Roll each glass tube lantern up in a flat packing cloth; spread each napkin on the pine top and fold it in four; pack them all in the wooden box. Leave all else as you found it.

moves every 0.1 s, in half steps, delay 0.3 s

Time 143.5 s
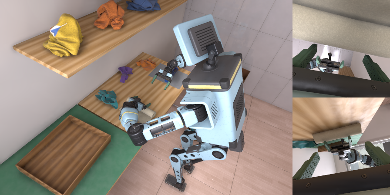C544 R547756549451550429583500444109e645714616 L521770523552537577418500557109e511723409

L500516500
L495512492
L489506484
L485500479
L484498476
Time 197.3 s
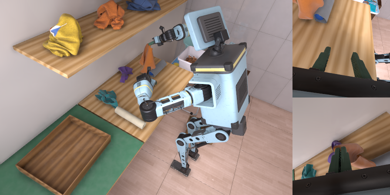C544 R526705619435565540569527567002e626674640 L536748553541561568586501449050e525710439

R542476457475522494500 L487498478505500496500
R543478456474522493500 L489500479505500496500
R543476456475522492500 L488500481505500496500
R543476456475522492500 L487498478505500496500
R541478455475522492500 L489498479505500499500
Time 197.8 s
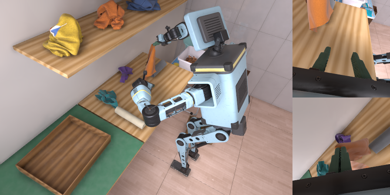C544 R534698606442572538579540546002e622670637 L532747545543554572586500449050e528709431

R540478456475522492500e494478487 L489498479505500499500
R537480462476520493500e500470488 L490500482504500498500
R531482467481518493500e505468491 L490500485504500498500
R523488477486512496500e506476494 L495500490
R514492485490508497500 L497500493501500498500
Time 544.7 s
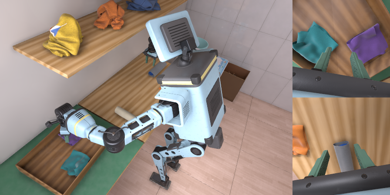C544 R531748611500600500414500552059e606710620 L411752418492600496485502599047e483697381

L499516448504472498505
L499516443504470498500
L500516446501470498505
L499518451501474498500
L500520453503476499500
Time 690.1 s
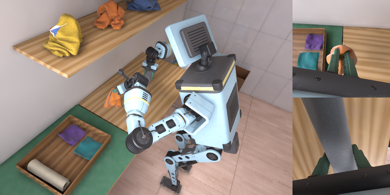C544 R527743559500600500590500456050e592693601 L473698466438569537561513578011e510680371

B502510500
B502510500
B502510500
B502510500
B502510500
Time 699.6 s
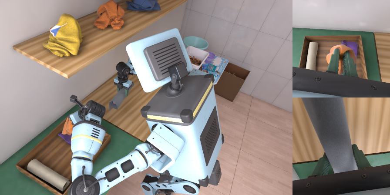C544 R481743505500600500590500456050e546693548 L427698412438569537561513578011e464680317

B502507500
B501506500
B501505500
B501504500
hold
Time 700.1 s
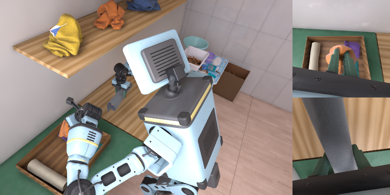C544 R478743501500600500590500456050e543693544 L424698408438569537561513578011e461680313

hold
B500501500
B500502500
B500504500
B501505500
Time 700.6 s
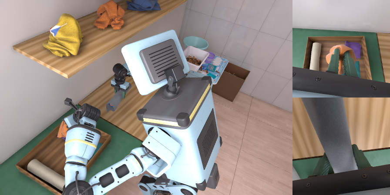C544 R477743500500600500590500456050e542693543 L423698407438569537561513578011e460680312

B501507500
B502508500
B502509500
B502509500
B501509500
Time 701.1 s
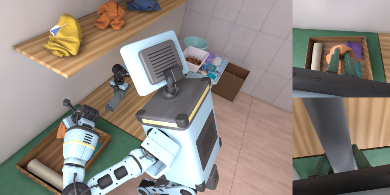C544 R476743498500600500590500456050e540693541 L422698405438569537561513578011e458680310

B501510500
B502510500
B502510500
B502510500
B502509500
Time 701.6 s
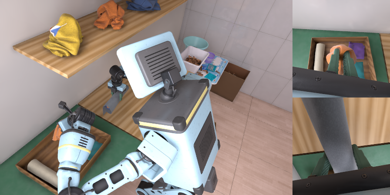C544 R473743494500600500590500456050e537693537 L418698401438569537561513578011e455680307

B501509500
B501508500
B501507500
B501506500
B501504500
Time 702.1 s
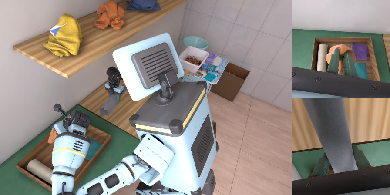C544 R469743490500600500590500456050e534693533 L415698397438569537561513578011e451680303

B501503500
hold
hold
B500501500
B500502500
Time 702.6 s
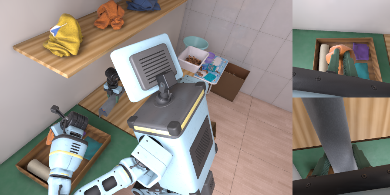C544 R467743488500600500590500456050e532693531 L413698395438569537561513578011e449680300

B500503500
B501504500
B501506500
B501507500
B501507500
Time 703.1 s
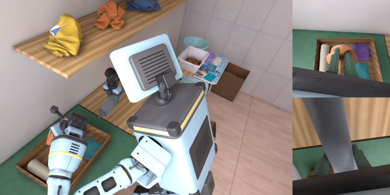C544 R467743487500600500590500456050e531693530 L412698394438569537561513578011e449680299

B502508500
B502509500
B502510500
B502511500
B502512500
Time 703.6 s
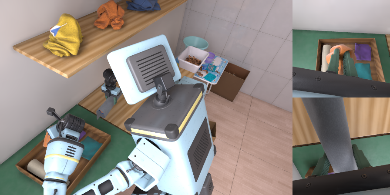C544 R464743485500600500590500456050e529693527 L410698392438569537561513578011e447680297

B502512500
B502513500
B502514500
B502514500
B503515500
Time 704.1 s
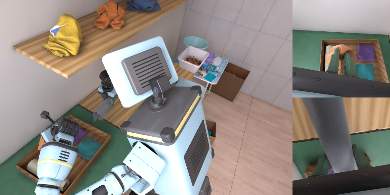C544 R459743479500600500590500456050e524693521 L405698386438569537561513578011e442680291

B503516500
B503516500
B503516500
B503516500
B503517500
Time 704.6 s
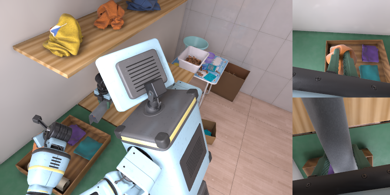C544 R455743473500600500590500456050e520693516 L400698381438569537561513578011e437680286

B503517500
B503517500
B503517500
B503518500
B503518500
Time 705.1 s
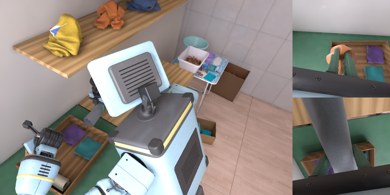C544 R448743466500600500590500456050e514693509 L394698373438569537561512578011e431680279

B503517500
B503517500
B503517500
B503516500
B503515500
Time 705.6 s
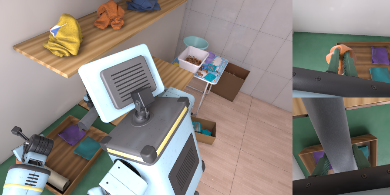C544 R442743459500600500590500456050e507693502 L388698366438569537561512578011e425680272

B502515500
B502515500
B503515500
B503514500
B502513500
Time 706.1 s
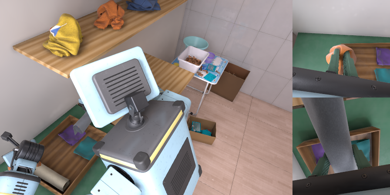C544 R437743453500600500590500456050e502693495 L382698360438569537561513578011e419680265

B502512500
B502512500
B502511500
B502510500
B502509500
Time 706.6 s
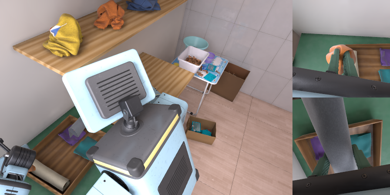C544 R432743447500600500590500456050e497693490 L378698354438569537561513578011e414680259

B501508500
B501507500
B501506500
B501505500
B501504500
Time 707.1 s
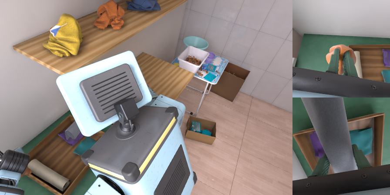C544 R429743443500600500590500456050e493693486 L374698350438569537561513578011e411680255

B500503500
hold
B500501500
hold
hold
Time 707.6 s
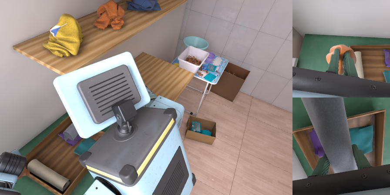C544 R427743441500600500590500456050e492693484 L373698348438569537561512578011e409680253

hold
hold
hold
hold
hold
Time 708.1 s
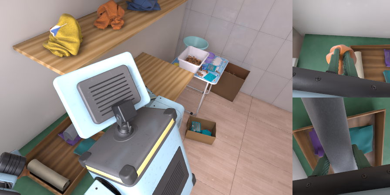C544 R427743441500600500590500456050e491693483 L373698348438569537561513578011e409680253

hold
hold
hold
hold
hold
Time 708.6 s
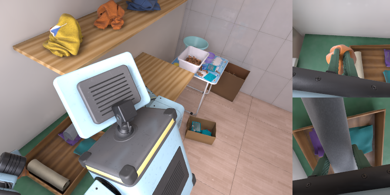C544 R427743441500600500590500456050e491693483 L373698348438569537561513578011e409680253

hold
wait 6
R499500497500496500500
R498500496500492500500
R497502493500488500500
R493502491500482500500
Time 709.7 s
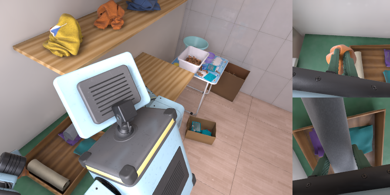C544 R427743441500600500590500456050e491693483 L373698348438569537561513578011e409680253

R493502489500476500500
R492504486500472500500
R491504483500470500500
R490504482500468500500
R490504482499466502500
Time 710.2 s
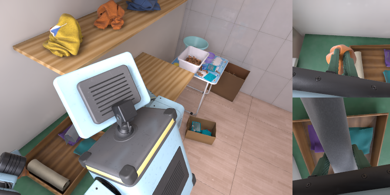C544 R426744439500600500596499472050e490693482 L373698348438569537561513578011e409680253

R491506483499466502500
R490506485500466500500
R489504484500468500500
R490504482500468500500
R490504482500466500500
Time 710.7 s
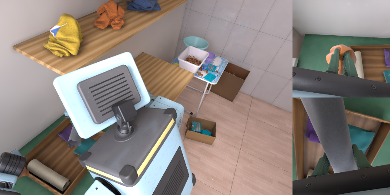C544 R423745434500600500600500502050e486694479 L373698348438569537561513578011e409680253

R491504483500466500500
R491504483499468502500
R490506482499468502500
R490508482500466500500
R488510481500466500500
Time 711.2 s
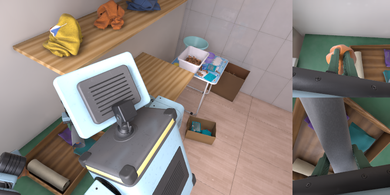C544 R420747430500600500594500533050e482695476 L373698348438569537561513578011e409680253

R488512481499468502500
R490516478498468503500
R491520476498466503500
R488522477498468503500
R487522476496468502500
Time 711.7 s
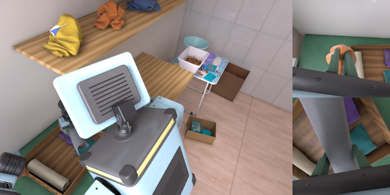C544 R417750425499600499580501560050e479696473 L373698348438569537561513578011e409680253

R487522476496468502500
R488522477496470502500
R491518480498474503500
R493514484498480503500
R496510488499486502500
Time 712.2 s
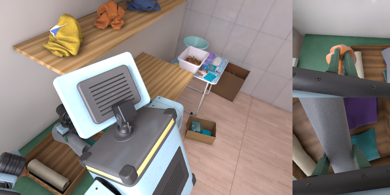C544 R414756418498600496557505582050e476700469 L373698348438569537561513578011e409680253

R498506492497490501500
hold
hold
hold
hold
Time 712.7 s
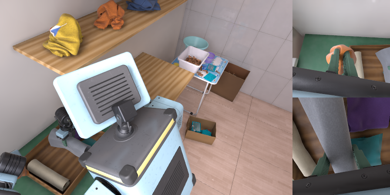C544 R412760415497600493544507589050e474702467 L373698348438569537561513578011e409680253

hold
hold
hold
hold
R499502497
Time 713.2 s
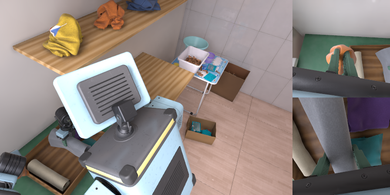C544 R412760415497600493545507589050e474702467 L373698348438569537561513578011e409680253

R498506496
R496510491
R494514487
R493516484
R490518482
R489518479
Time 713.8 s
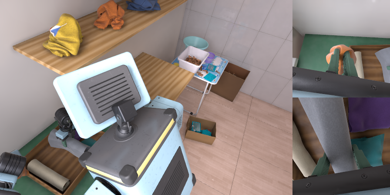C544 R412761414497600493545508589050e474703466 L373698348438569537561513578011e409680253

R490516478
R490514478
R488514477
R488514477
R488514477
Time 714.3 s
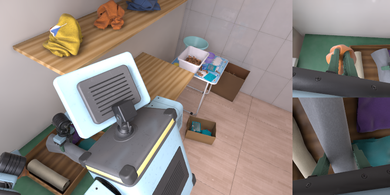C544 R409766409497600493545507589050e471706461 L373698348438569537561513578011e409680253

R488514477
R489514475
R489512475
R488512477
R489512479
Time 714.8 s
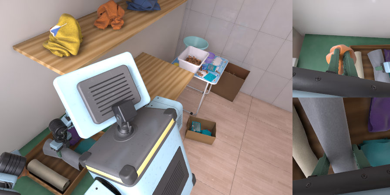C544 R406770402497600493545507589050e467708455 L373698348438569537561513578011e409680253

R491512480
R491512480
R491512480
R491512480
R492510481
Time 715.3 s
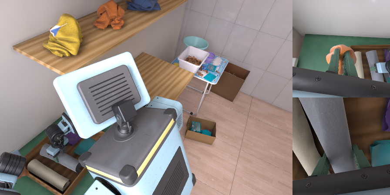C544 R403774396497600493545507589050e464710448 L373698348438569537561513578011e409680253

R494510487
R495510490
R495510492
R497508493
R499506495
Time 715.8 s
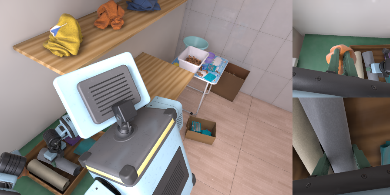C544 R401777392497600493544507589050e463711443 L373698348438569537561513578011e409680253

hold
hold
R500500500
hold
hold
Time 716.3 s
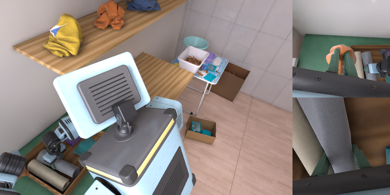C544 R400780390497600493545507589050e462713440 L373698348438569537561513578011e409680253

hold
R500504500
R500508500
hold
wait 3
R500502500
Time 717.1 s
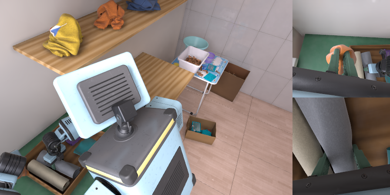C544 R400781390497600493544507589050e462713440 L373698348438569537561513578011e409680253

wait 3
R500500500
hold
R500502500
R500502500
hold
hold
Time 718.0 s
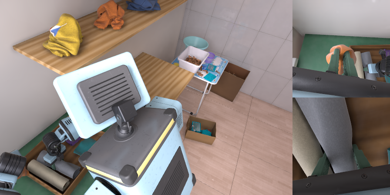C544 R400781390497600493545507589050e462713440 L373698348438569537561513578011e409680253

R500500500500500500490
hold
R501500503
hold
R501500503500500500510
R501498503500500500507
R502492504500500500510
R502482501
R502474501
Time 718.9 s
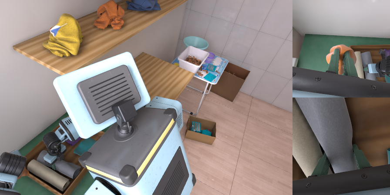C544 R400782390496600493544508589053e462714440 L373698348438569537561513578011e409680253

R501470503
R501468503
R501466503
R501466503
R502466504
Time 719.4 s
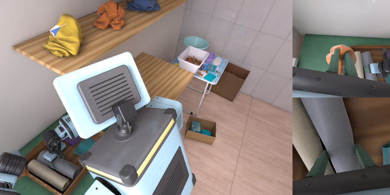C544 R400777391496600493544508589063e462711442 L373698348438569537561513578011e409680253

R502464504
R503460507
R505456510
R506452513
R505456510
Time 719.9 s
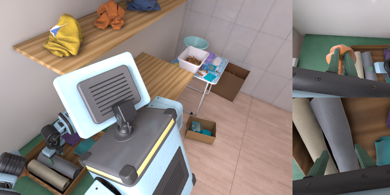C544 R401767392496600493544508589063e462706445 L373698348438569537561513578011e409680253

R504466509
R503480507501500498500
hold
hold
hold
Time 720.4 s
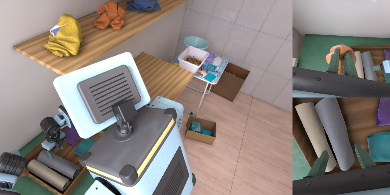C544 R402756395496600493544508589063e463700449 L373698348438569537561513578011e409680253

R503498502499502502500
R505496508497506501500 L501498503
R508492514496512500500 L504496505
R514490520493518500496 L503496507500502500500
R519486527490524501500 L505496508501502503500
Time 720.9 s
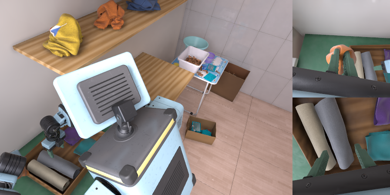C544 R403754395496600493545507589063e463700449 L373698348438569537561513578011e409680253

R521484531488526500500 L507494509501502503500
R523480535486528501500 L507494509
R525480536486532501496 L505494510500502500500
R525480536486532501500 L505494510501504503500
R523482535487530499500 L505492510
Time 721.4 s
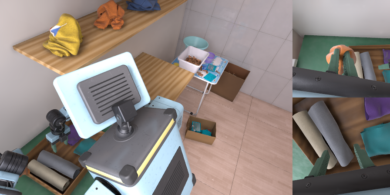C544 R407751401494599487560514579059e468700459 L374697350438568538562513577011e408680254

R522480537487530499500 L505492510
R522480537484532500496 L507494511500502500500
R525480536484530500500 L507494511501504503500
R526480534482528499500 L509494512501504503500
R525480532479526499500 L512494514499504502500
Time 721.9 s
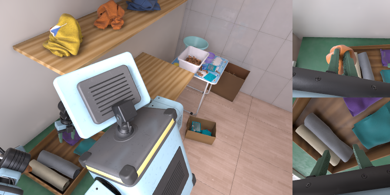C544 R413746411488596476580523556055e479702472 L376695353438568540564514576011e407679256

R525482532478524498497 L513496517499504502500
R526482530476522497500 L514496520499504502500
R527482528474520496500e558506532 L515498521499504502500
R527482528474520496500 L515496521499504502500
R527482528472520497497 L515496521499504502500
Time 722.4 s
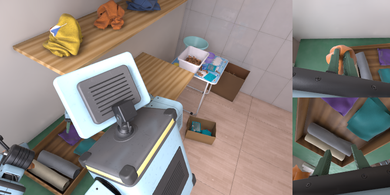C544 R420740420480591463591531528048e493704483 L378694356438567542566515574011e405678259

R525480529472520497500 L515496521499504502500
R526482530473520498500 L515498521499504502500
R526482530474522496500 L515496521502504501500
R527480528473522495497 L515496521502504501500
R525480529472520497500 L515496521499506502500e493488519
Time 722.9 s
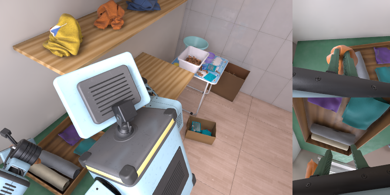C544 R428735428473579445595532499045e513708492 L383693362439566543569517571011e401676266

R525482529473520498500 L517496522e492484521
R526482527473518498500 L521498524499504502500
R527482525471518499497 L524498526499506502500
R524486522469516500500 L526498530499506502500
R524488519470514503500 L532496533499506502500
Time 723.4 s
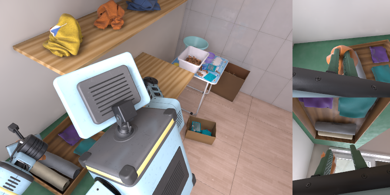C544 R434730436464566434593526475042e527709494 L387692367440565546571518568011e400673270

R523492516468512502500 L538496537499506502500
R522492513467510504496 L541498541499506502500
R522492513467510504500 L543498542501506503500e490476555
R522492513467510504500 L543498542501506503500
R521492512469510505500 L542498539499506502500
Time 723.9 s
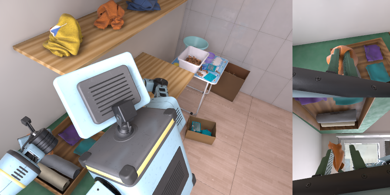C544 R441726441453545424588517456039e543710495 L395691376441565548574520564011e396670280

R520494514469510505500 L540498538499506502500
R516494512475508503500 L533498534500506500500
R513496510480508502497 L526498527500504500500
R510496506485506502500 L519500519500504500500
R507498504490502501500 L513500510
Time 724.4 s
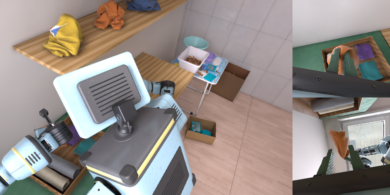C544 R447724445444519420582506444035e555712492 L407691387442564551577522560011e394665296

L507500504
R500500500499500502500
hold
hold
hold
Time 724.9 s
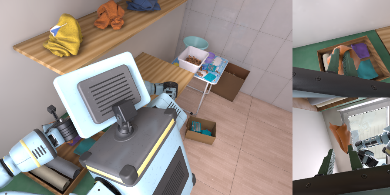C544 R450723447440509420580500440032e559712491 L411691391444564552579522558011e394663302

hold
hold
hold
hold
hold
